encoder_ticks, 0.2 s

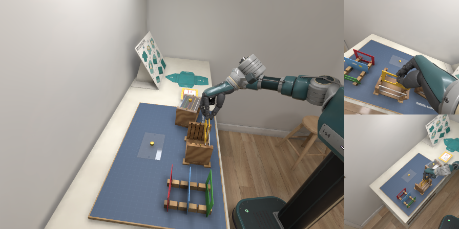R joints 69 49 -45 123 54 -98 79, 532 -131 218, 14 29 -95, 95 -31 5, 0, tips 16 39 125, 24 51 126, 7 52 125, -10 43 56, -22 41 51. Torso joints 620. Base. Camera 772 401 642, -15 -78 -61, -99 13 6
2828,2607,1535,3445,2663,936,2949,0,16,39,125,24,51,126,7,52,125,-10,43,56,-22,41,51,620,0,0,2048

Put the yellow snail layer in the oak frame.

2819,2610,1532,3448,2657,943,2950,0,18,55,119,23,46,124,6,44,121,-10,43,56,-21,41,51,620,0,0,2048
